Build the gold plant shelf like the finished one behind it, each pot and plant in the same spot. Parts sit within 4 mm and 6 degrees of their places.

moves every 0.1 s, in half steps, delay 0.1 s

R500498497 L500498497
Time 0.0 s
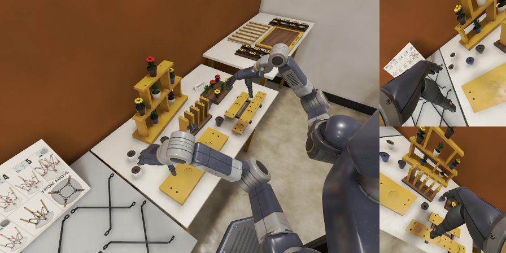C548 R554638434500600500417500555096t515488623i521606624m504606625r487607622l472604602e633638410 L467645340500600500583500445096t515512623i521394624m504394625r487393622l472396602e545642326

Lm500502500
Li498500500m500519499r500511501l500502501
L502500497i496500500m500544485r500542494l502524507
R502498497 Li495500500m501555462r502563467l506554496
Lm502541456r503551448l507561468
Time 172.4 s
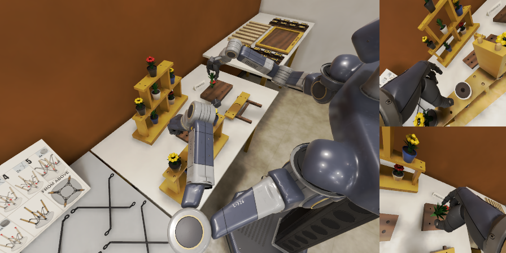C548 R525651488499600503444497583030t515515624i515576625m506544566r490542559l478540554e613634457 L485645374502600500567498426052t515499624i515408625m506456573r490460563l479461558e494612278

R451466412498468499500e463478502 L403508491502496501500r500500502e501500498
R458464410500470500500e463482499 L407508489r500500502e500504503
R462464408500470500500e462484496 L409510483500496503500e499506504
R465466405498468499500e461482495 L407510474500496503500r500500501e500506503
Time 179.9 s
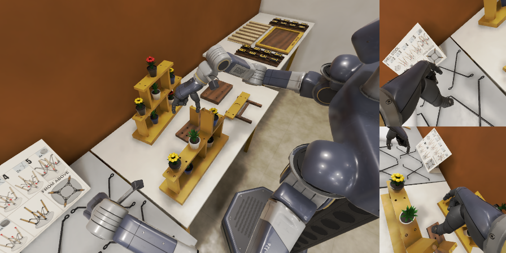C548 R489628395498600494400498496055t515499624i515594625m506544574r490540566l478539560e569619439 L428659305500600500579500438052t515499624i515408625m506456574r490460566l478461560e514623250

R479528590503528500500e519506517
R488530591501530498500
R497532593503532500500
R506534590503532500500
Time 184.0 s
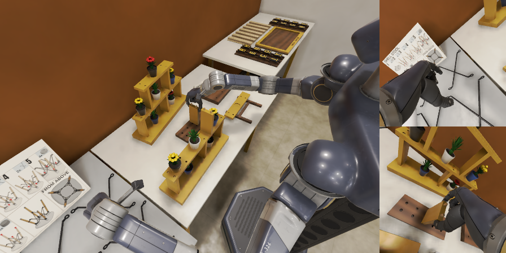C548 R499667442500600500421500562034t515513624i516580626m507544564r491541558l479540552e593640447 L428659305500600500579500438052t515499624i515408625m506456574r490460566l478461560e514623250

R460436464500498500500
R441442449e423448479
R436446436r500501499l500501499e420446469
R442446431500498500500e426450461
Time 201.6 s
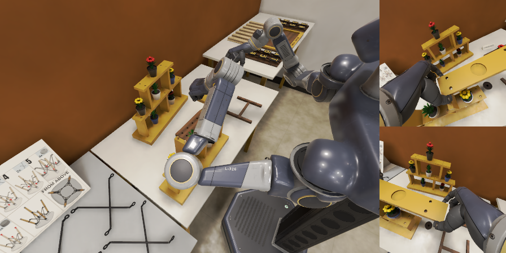C548 R542620449476591465418500557036t515511625i515579626m507545562r490542556l478542551e627632458 L507620399515596522582500443036t515490625i515422625m506455563r490458556l478458551e491609311

R440498421e435482506 L440500421e502526416
R441498422500502500500e432480503 L440498421e509526419
R441498422e428476498 L438498423500502500500e513526424
R441498422e426476494 L438498423e518524428
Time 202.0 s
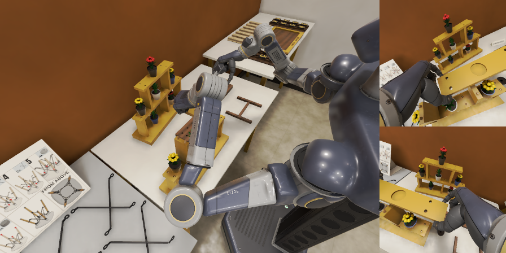C548 R528620432476591466418500558036t515511625i515579626m507545562r490542556l478542551e613628459 L493620382515597522582500443036t515490625i515422625m506455563r490458556l478458551e491615292

R442498425e426476488 L440500424e519522436
R448498433t499513499r500501500e431478485 L447498431e520518447
R457498442e442482483 L457498442e517514458
R470498460 L470498460
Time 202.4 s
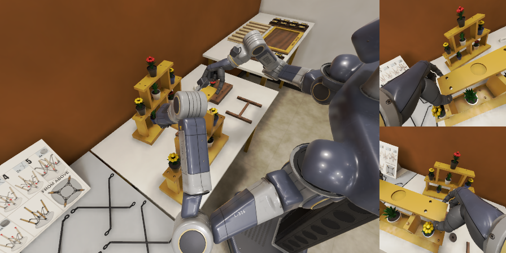C548 R515620416476591466418500558036t515511625i515579626m507545562r490542556l478542551e597622457 L480621366515596522582500443036t515490625i515422625m506455563r490458556l478458551e496620278

R483498477 L482498474
R493498490 L494498488
R501498498
hold
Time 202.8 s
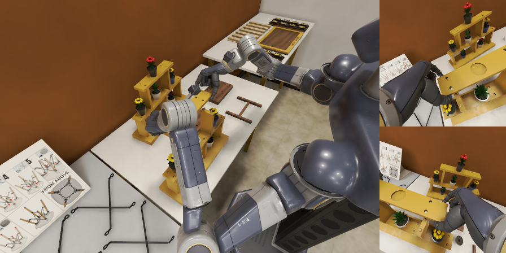C548 R510620409476591466418500558036t514511625i515579626m507545562r490543556l478542551e590620455 L475621360515596522582500443036t515490625i515422625m506455563r490458556l478458551e498622274

hold
hold
hold
R504500501 L502498501
R505500504
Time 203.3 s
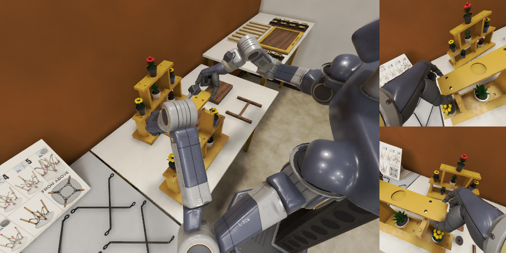C548 R510620409476591466418500558036t514511625i515579626m507545562r490543556l478542551e590620455 L475621360515597521582500443036t515490625i515422625m506455563r490458556l478458551e498622274

hold
L503498500
hold
hold
R513502493 L513502493
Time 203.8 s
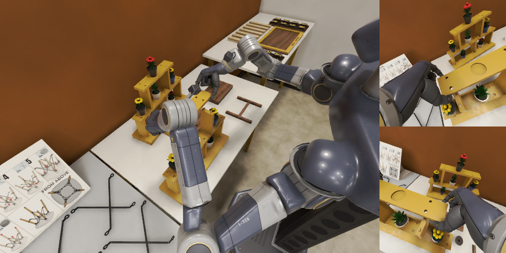C548 R510620410476591466418500558036t515511625i515579626m507545562r490543556l478542551e591621455 L475621360515597521582500443036t516490625i515422625m506455563r490458556l478458551e498621274

R524508485 L524508485
R533512480499500502500 L531510479
R537512478 L533510477499500502500
R531512483 L529512482
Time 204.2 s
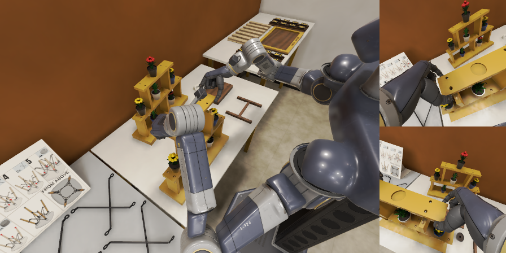C548 R515622406475590465419500558036t515511625i515579626m507545562r490543556l478542551e592623455 L480623357515597522582500443036t516490625i515422625m506455563r490458556l478458551e500624272

R520512487500500500500e509506502 L520512487
R510510493 L510510493
R506508499 L504506498
R504508501 L503506500
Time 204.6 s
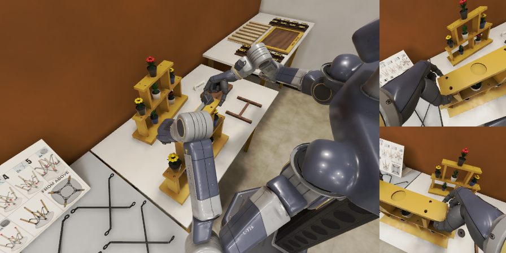C548 R518625404475590465419500558036t515511625i515579626m507545562r490543556l478542551e594625455 L483625354514597521582500443036t515490625i515422625m506455563r490458556l478458551e502627269

R503508500 L503508500
R503508500 L501508498
R503510500 L501510498
R503512500 L503510500e504504495
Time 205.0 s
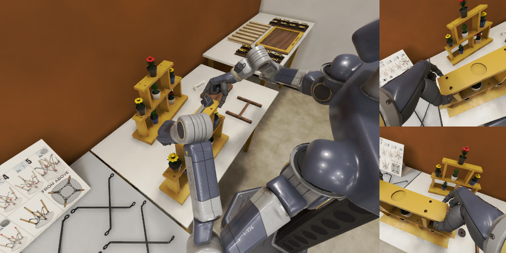C548 R518627404475590465419500558036t515511625i515579626m507545562r490543556l478542551e595626455 L483627355514597521582500443036t516490625i515422625m506455563r490458556l478458551e503629269

R503510500 L503510500
R503506500
hold
L503500500
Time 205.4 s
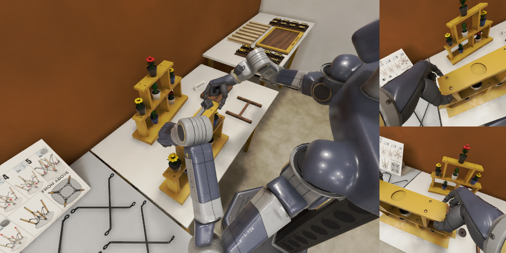C548 R518629404475590465419500558035t515511625i515579626m507545562r490543556l478542551e596628454 L483629355514597521582500443036t515490625i515422625m506455563r490458556l478458551e504630268

Lt498488499r500499499
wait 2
Rt500506500i501494500 Lt500494500i501506500
Rt500501500i500500501 Lt501500500i501500500r500501500
Rt500498500i500501500 Lt500502500i500499500
Rt500497500i500502500 Lt500503500i500498500
Rt500496500i500503499 Lt500504500i500497500
Rt500495500i500507500m500499503r500499502l500499501 Lt500507500i500490500m500501503r500501502l500501501
R503498500t500498500i500505500m500499506r500500504l501497503 Li500489500m500501507r500501503l501503503
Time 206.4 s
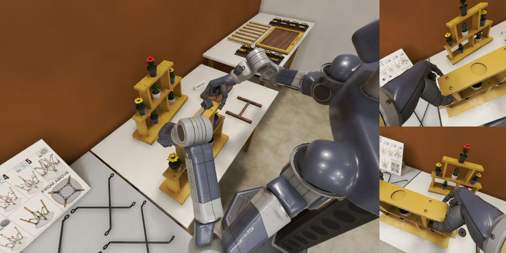C548 R518630404475590465419500558040t515508625i515582626m507545562r490543556l478542551e596628454 L483629355514597521582500443041t515494625i515419625m506455563r490458556l478458551e504630268

Ri500503500r500499504l501498505 Lt500502500m500502507r500501507l501502505
Rm500500506r500497504 Lm500501507l501501503
Rm500500506r500498504l500500502 Lm500500505r500501504l500500502
Rr500499505l500500503 L501498498r500501503l500500502
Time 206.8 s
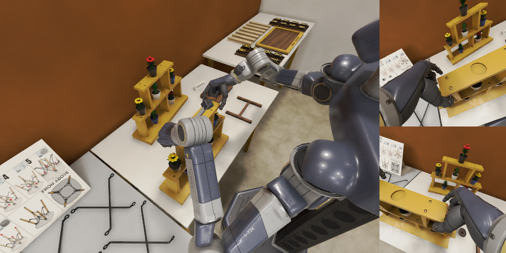C548 R518629404475590465419500558044t515506625i515587626m507544568r490542560l479539555e596628455 L483629355514597521582500443050t515498625i515409625m506457569r490460561l478461555e504630268

R503498500m500500503 Lm500499502r500500502
R503490500l500500503 L503490500r500500502
R503476500 L503476500l500500502
R502460504 L503456500r500500501
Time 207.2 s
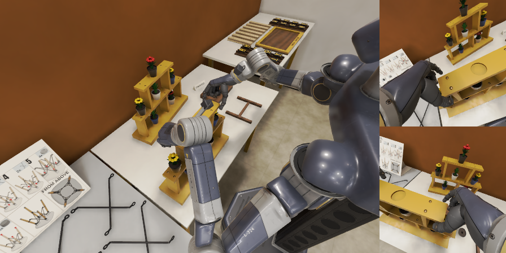C548 R518629404475590465419500558044t515506625i515587626m507544574r490540565l478539558e596628455 L483629354514597521582500443050t515498625i515409625m506456574r490460565l478461557e503629268

R504444511501502498500e484456508 L504434501
R507460533502504497500e505466514 L514430518l501500501
R510500566504508495500e536500515 L531442549496500502500
R513532591505510494500e556524513 L546468575495500504500
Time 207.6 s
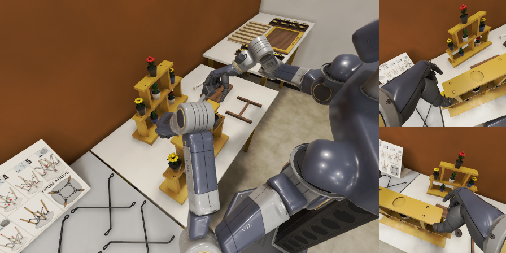C548 R519620407476591466419500559044t515506625i515587626m507544574r490540566l478539559e594621456 L484617356514597521582500443050t515498625i515409625m506456574r490460566l478461559e498620272

R514544597508510493500e560530511 L555498590494500505500
R515546592508510493500e556528505 L558518592494500505500
R515546589506512492500e553526503 L559522591495498504500
R513544588508512493500e547522501 L556520588495498504500
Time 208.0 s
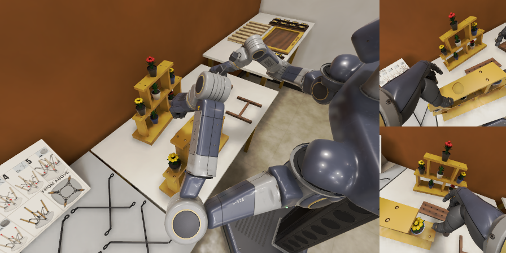C548 R521628428478594472424502565044t515506625i515587626m507544574r490540566l478539559e606626459 L495615374511598516582500443050t515498625i515409625m506456574r490460566l479461559e491609288

R513544588508510493500e546522500 L554520587495500504500
R512544590508510493500e540518498 L553520586495500504500
R512546590508510493500e532514497 L552520583496500505500
R513546588506512492500e528512496 L551518582496498505500
